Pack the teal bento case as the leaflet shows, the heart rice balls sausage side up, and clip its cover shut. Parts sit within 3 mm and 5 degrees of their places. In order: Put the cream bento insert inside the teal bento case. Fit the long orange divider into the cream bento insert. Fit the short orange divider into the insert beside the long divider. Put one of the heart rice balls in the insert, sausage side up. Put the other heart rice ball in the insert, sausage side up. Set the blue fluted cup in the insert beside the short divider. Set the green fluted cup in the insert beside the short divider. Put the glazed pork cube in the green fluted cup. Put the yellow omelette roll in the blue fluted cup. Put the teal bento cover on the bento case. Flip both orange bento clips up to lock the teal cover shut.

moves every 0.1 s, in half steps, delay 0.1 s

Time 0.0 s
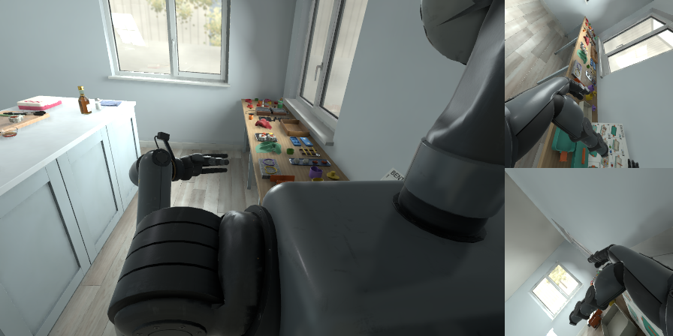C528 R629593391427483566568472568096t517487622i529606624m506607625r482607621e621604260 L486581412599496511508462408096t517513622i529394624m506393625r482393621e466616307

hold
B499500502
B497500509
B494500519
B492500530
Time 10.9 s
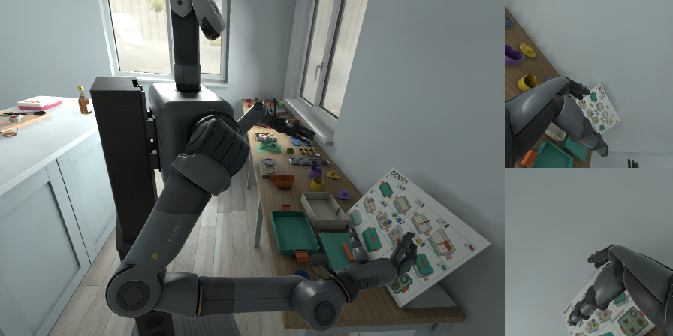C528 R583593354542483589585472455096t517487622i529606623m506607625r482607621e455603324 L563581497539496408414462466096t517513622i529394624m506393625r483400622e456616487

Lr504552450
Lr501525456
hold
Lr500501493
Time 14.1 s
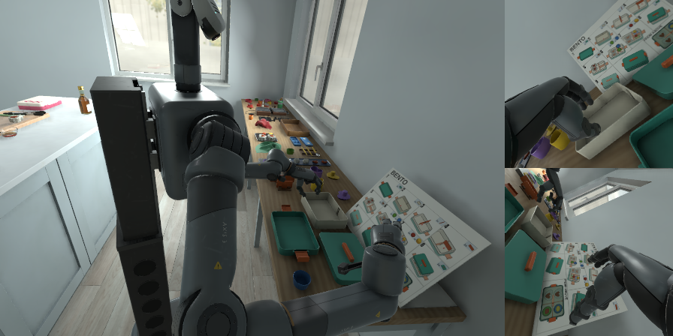C528 R603616368560574529517453586096t517487622i529606623m506607625r482607621e492589299 L576640468536593503407536500039t517481624i526425625m506425625r487460567e449620477

hold
L500502500t500499500i500501500m500501500
L504514504501500501500t500493500i499506500m500506500
L508530509t500488500i499512500m500512500
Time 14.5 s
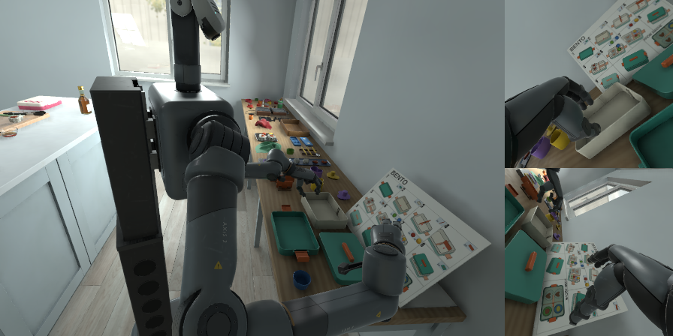C528 R602616368560574529517453586096t517487622i529606623m506607625r482607621e492589298 L576640468536593504407536500038t517481624i526426625m506426625r487460567e449620477

L506542508501502501500t500492499i500504499m500503499r500500499
L502550504t499500500i500502500m500501500r500501500
L500550500t500498500i500503500m500503500r500501500
L500546500i500504500m500504500r500500501
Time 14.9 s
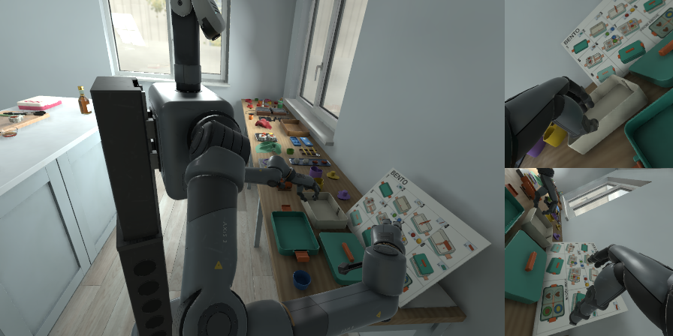C528 R603617368560575529517453586096t517487622i529606623m506607625r482607621e492589298 L577648469535593504406535501023t517472623i525432624m506432624r487460566e449620477

L500536500i500504500m500505500r500499500
L500526500t501490498i500505499m500505499r500499499
L500514500t500499500i500501500m500501500r500500499
Lt500493498i500504499m500503499r500500499
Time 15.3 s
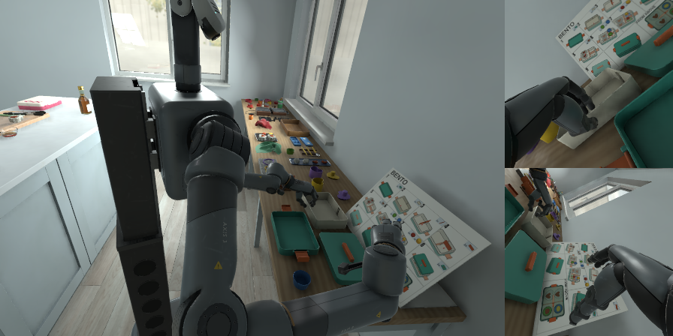C528 R603617368560575529517453586096t517487622i529606623m506607625r482607621e492589298 L577657469535593504406535501012t518466623i525438624m506438624r487459566e449621475

Lt499504501i500498501m500499501r500500501
Lt499501501i500501501m500502501r500500501
Lt500500501i500503500m500504500
Lt500497501i499506500m500505500
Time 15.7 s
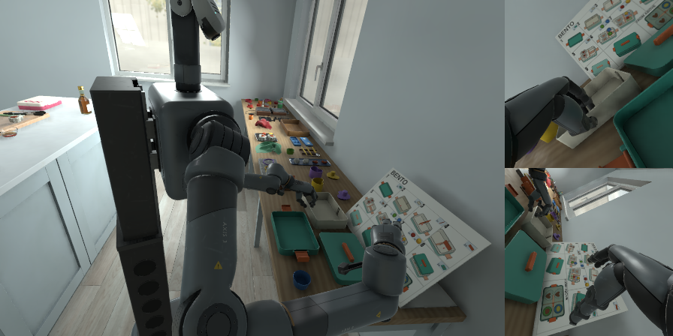C528 R602616368560574529517453586096t517487622i529606623m506607625r482607621e492589298 L577657469535593504406535501012t517468623i525438625m506439625r487460567e449621475

Lt500495500i499506500m500505500
Lt500495500i500505500m500505500
Lt500495500i499506500m500505500
Lt500495499i500504499m500502499
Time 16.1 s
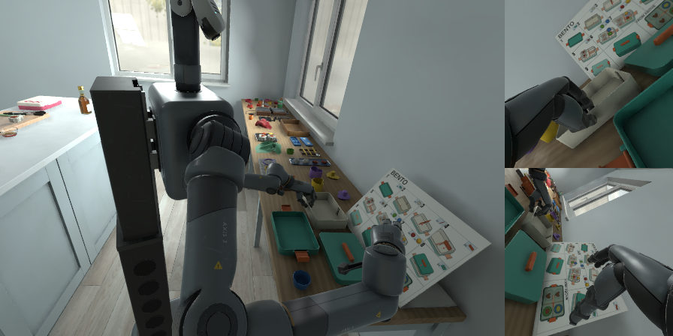C528 R602616368560574529517453586096t517487622i529606623m506607625r482607621e492589298 L577657469535593504406535501002t517463624i524444625m506445625r487460567e448621475

Lt502483494i499510496m500506496r500500498
Lt504472487i499515493m500511493r500500497
Lt504470484i499516492m500513492
Lt504470485i499518492m500515492r500500497
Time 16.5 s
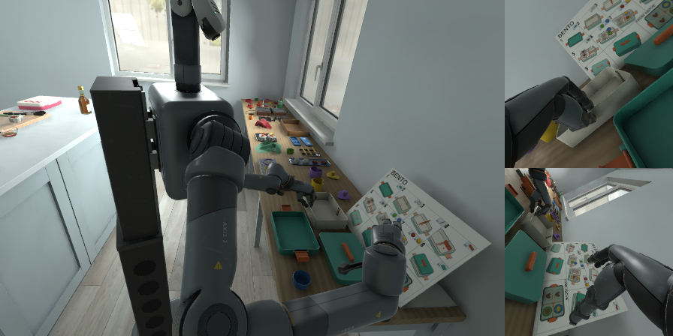C528 R603617368560574529517453586096t517487622i529606623m506607625r482607621e492589298 L577657469535593504406535501000t517461623i524446625m506446624r487460565e449621475

Lr500500497
Lr500500497
Lr500500497
hold
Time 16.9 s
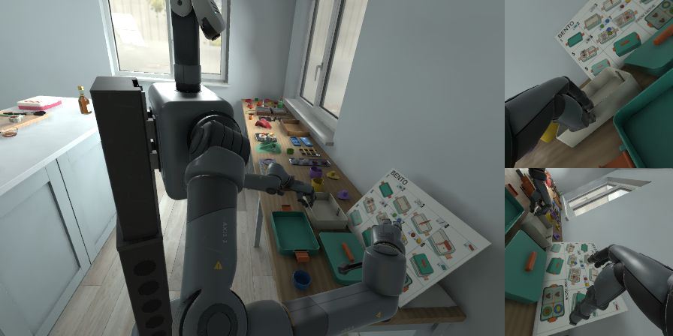C528 R602616368560574529517453586096t517487622i529606623m506607625r482607621e492589298 L577657469535593504406535501000t516460623i524446625m506447624r487460562e449621475

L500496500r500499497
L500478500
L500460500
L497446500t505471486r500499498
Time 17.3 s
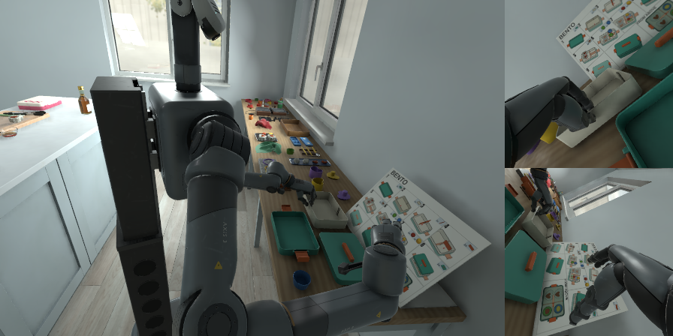C528 R603617368560575529517453586096t517487622i529606623m506607625r482607621e492589298 L577654469535593504406535501000t516460623i524446625m506447624r487459558e449620475

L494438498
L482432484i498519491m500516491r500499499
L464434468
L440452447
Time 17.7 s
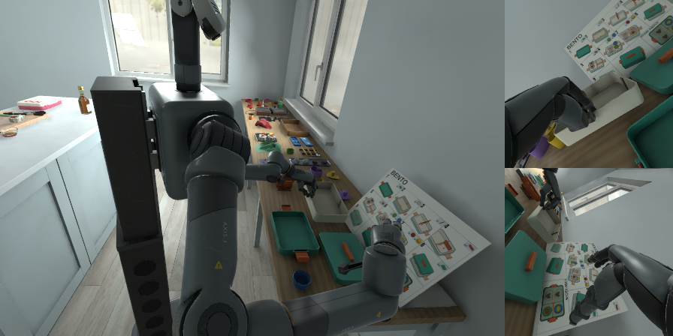C528 R603617368560575529517453586096t517487622i529606623m506607625r482607621e492589298 L575642468535593504406535501000t516459623i524445625m506446625r486458556e448620477

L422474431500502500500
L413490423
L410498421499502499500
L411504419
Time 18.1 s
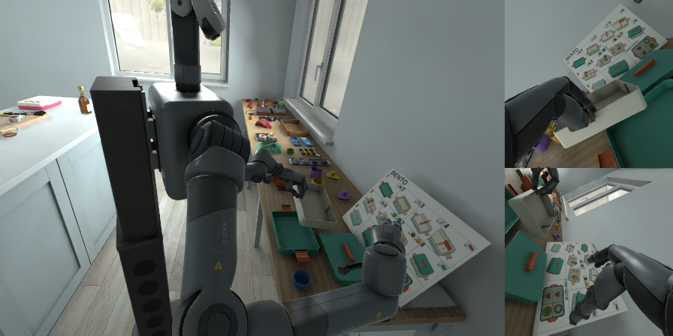C528 R602616368560574529517453586096t517487622i529606623m506607625r482607621e492589298 L558635452535593504407535502000t516459623i524446625m506446625r486458557e436621470

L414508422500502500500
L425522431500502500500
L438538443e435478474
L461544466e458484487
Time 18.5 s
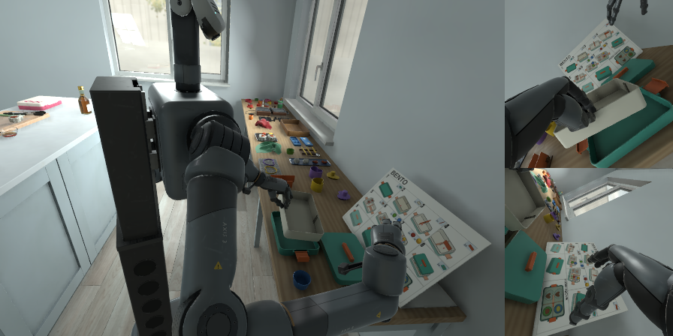C528 R602616368560574529517452586096t517487622i529606623m506607625r482607621e492589298 L540638436536593503407536503000t516459623i524445625m506446625r486458557e418618460

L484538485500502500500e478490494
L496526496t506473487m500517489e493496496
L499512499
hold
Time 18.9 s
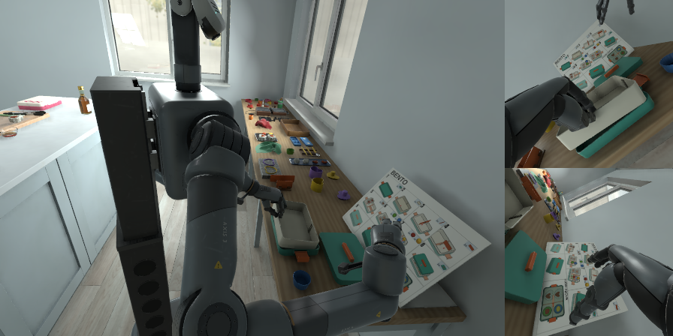C528 R603617368560575529517453586096t517487622i529606623m506607625r482607621e492589298 L537645433536593503407536503000t517459623i524445625m506446625r486458557e412615458

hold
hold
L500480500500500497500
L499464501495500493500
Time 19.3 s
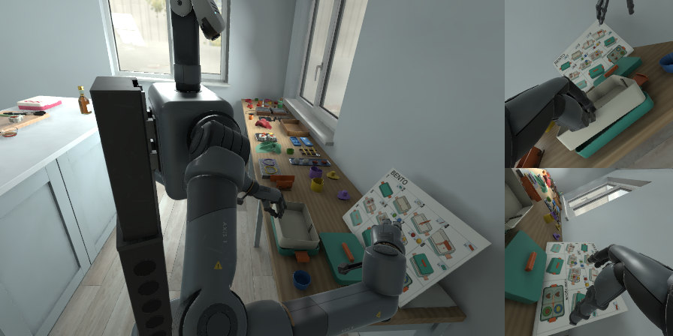C528 R602616368560574529517453586096t517487622i529606623m506607625r482607621e492589298 L537645433536593503407536503000t517459623i524445625m506446625r486458557e412615458

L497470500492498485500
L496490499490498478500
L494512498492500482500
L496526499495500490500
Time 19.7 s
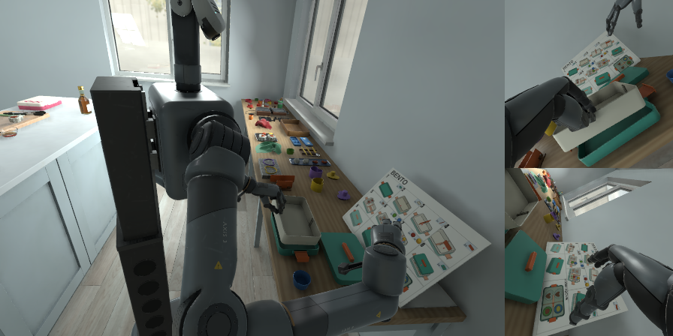C528 R603617368560575529517453586096t517487622i529606623m506607625r482607621e492589298 L537640433545589498411545500000t517459623i524445625m506446625r486458557e407613456

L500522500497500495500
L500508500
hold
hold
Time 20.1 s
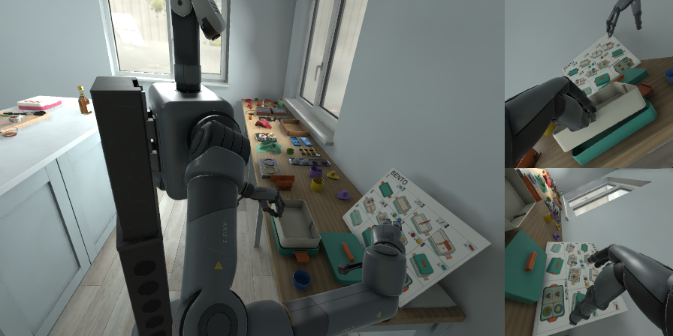C528 R603617368560575529517453586096t517487622i529606623m506607625r482607621e492589298 L536644432549587496413549499000t517459623i524445625m506446625r486458557e405612452

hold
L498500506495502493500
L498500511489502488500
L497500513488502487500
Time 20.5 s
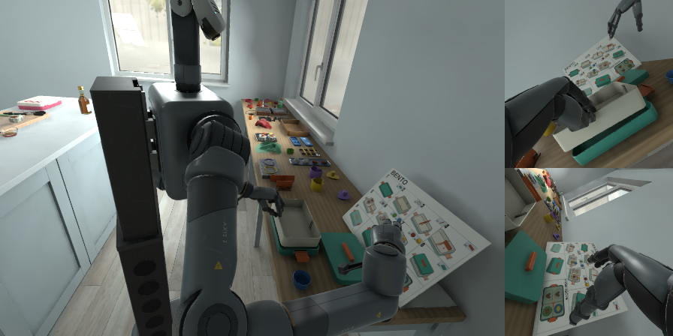C528 R603617368560574529517453586096t517487622i529606623m506607625r482607621e492589298 L536644433551586494414551499000t517459623i524445625m506446625r486458557e404611452

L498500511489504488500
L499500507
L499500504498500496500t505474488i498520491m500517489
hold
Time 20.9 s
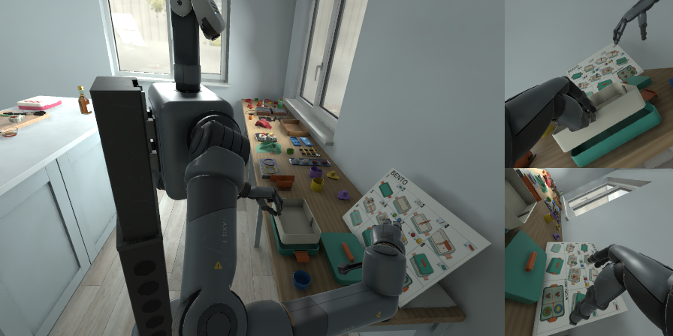C528 R602616368560574529517453586096t517487622i529606623m506607625r482607621e492589298 L536644435557581487418557497000t517459623i524445625m506446625r486458557e402610452

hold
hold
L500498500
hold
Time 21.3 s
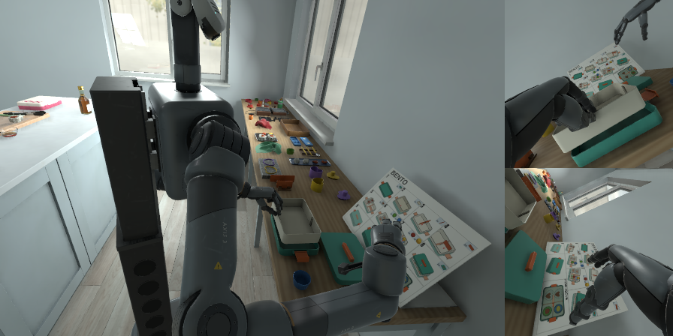C528 R602616368560574529517453586096t517487622i529606623m506607625r482607621e492589298 L536644435558581488418558496000t517459623i524446625m506447625r486458557e402609450

L500500494497504500500
L501504490497508500500
L502508491497506500500
L502508494497504500500
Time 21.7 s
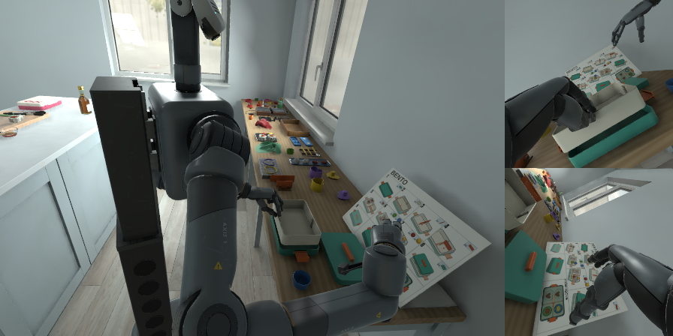C528 R602616368560574529517453586096t517487622i529606623m506607625r482607621e492589298 L536645434557581485418557498000t517459623i524446625m506447625r486458557e402610453

L501508496
L499510499
L499512499
L500512500
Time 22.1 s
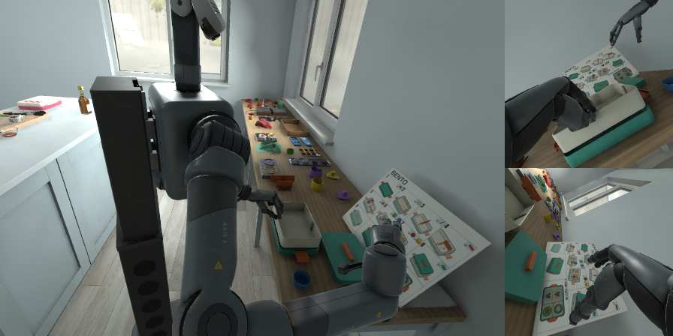C528 R602617368560574529517453586096t517487622i529606623m506607625r482607621e492589298 L536647433557581483418557499000t517459623i524446625m506447625r486458557e403611454

L499514501
L499516501
hold
hold
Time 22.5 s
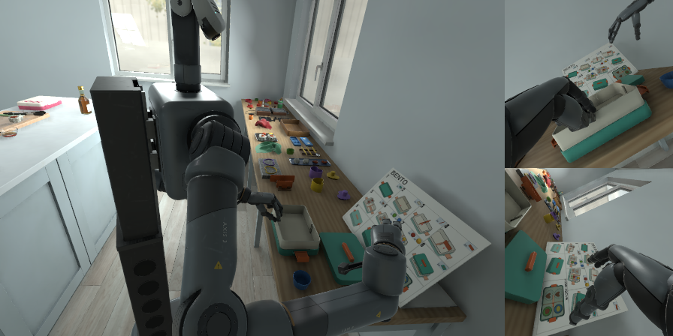C528 R603616368560575529517453586096t517487622i529606623m506607625r482607621e492589298 L536650433557581483418557499000t517459623i524446625m506447625r486458557e403611451

hold
L500510500
L500520500
L500520500
